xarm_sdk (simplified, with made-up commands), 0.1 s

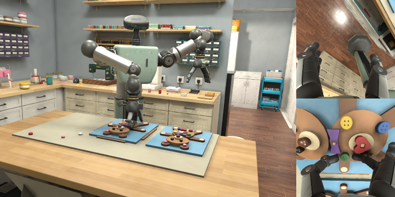R 559 -144 902, 1 1 -100, -83 55 0, 29, tips 0 -25 128, 23 102 130, 0 22 130, -23 99 132. L 373 351 1133, 0 0 -100, 0 -100 0, 126, tips 0 76 145, 23 -74 147, 0 -74 147, -23 -74 147. Base. Camera 1846 -493 1324, -93 31 -19, 31 95 4
right.set_servo_cartesian([559.1, -143.9, 901.5, -179.8, 0.5, -123.5])
right.set_gripper_position(198)
right.move_thumb(0.0, -24.8, 128.2)
right.move_index(23.0, 102.0, 129.7)
right.move_middle(0.0, 22.3, 130.3)
right.move_ring(-23.0, 99.1, 132.4)
left.set_servo_cartesian([372.8, 351.1, 1133.0, 180.0, 0.1, 0.0])
left.set_gripper_position(850)
left.move_thumb(0.0, 75.7, 144.9)
left.move_index(23.0, -74.0, 146.6)
left.move_middle(0.0, -74.0, 146.6)
left.move_ring(-23.0, -74.0, 146.6)
base.move(0.0, 0.0, 0.0)

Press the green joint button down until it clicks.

right.set_servo_cartesian([559.1, -144.9, 902.3, -179.8, 0.5, -123.5])
right.set_gripper_position(191)
right.move_thumb(0.0, -23.7, 128.7)
right.move_index(23.0, 102.4, 129.6)
right.move_ring(-23.0, 102.4, 129.1)
left.set_servo_cartesian([372.7, 351.1, 1133.1, 180.0, 0.1, 0.0])
